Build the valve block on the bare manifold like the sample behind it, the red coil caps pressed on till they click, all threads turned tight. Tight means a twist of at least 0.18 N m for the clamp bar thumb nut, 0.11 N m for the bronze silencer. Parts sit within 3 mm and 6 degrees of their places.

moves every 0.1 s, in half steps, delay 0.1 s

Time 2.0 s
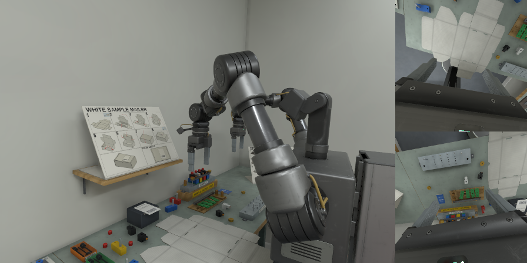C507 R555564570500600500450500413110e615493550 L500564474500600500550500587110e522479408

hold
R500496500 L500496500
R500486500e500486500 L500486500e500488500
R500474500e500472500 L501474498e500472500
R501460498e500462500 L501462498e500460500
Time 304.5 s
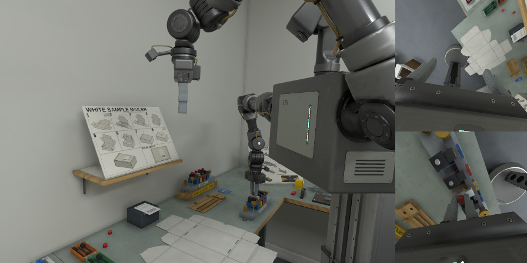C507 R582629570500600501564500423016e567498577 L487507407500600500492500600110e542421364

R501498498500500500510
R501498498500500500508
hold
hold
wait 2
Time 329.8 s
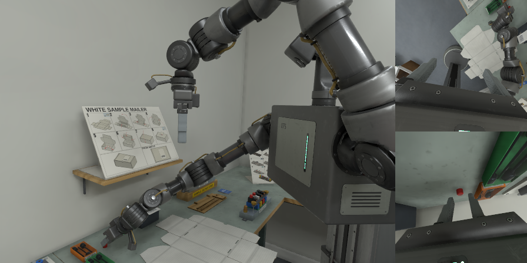C507 R408644471438571534452500412034e500575493 L487525407500600500492500600110e542439364

R490516509501500498500
R484522513
R480522511
R483516510
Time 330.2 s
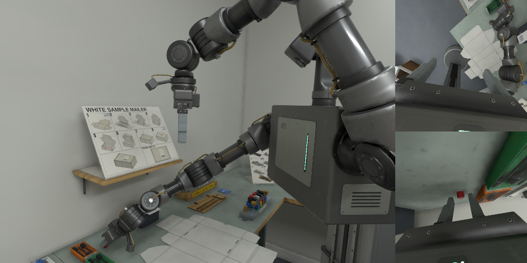C507 R405648473439571534452500412034e499575488 L487525407500600500492500600110e542439364

R492508503
R499502502502500501474
hold
hold
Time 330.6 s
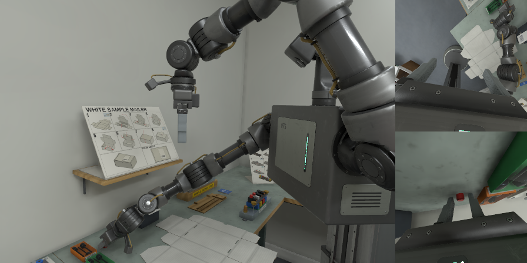C507 R404649474438571535452501412026e499574485 L487525407500600500492500600110e542439364

hold
hold
hold
R507494499498500499500
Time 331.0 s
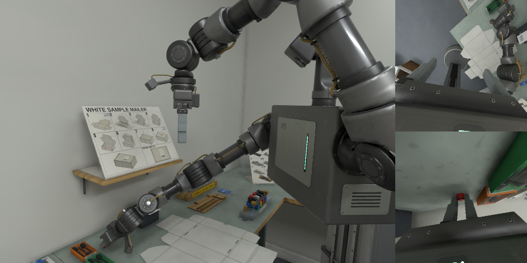C507 R404649474438571535452501412017e499574486 L487525407500600500492500600110e542439364

R522482494
R542474503496496500500e516510583
R563474525493492501500e533514621
R578478547490488502500e549514639
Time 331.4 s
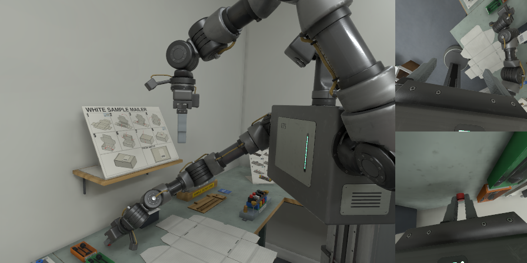C507 R412645475437572531454498411017e503576502 L487525407500600500492500600110e542439364

R585480554488486502500e561510640
R584478554488486502500e564500628
R584478554488486503500e566490618
R584480552489484504500
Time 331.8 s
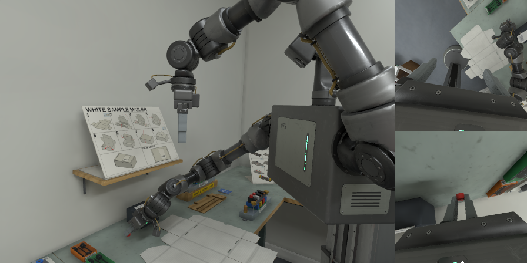C507 R430640486433572518464490407017e516577529 L487525407500600500492500600110e542439364

R584480552490484502500
R585480554493482501500
R585480554496480500500
R585482554501476498500e565442587
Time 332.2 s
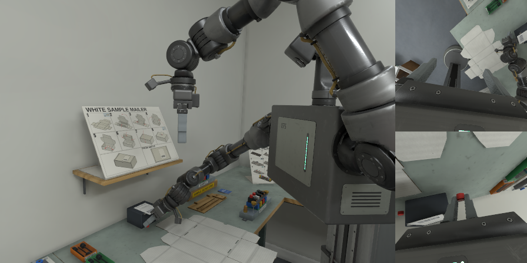C507 R447636497431572506476485404017e531570549 L487525407500600500492500600110e542439364

R585484554507470494500
R585484554512466492500
R587484555518462493500
R587486555521458492500
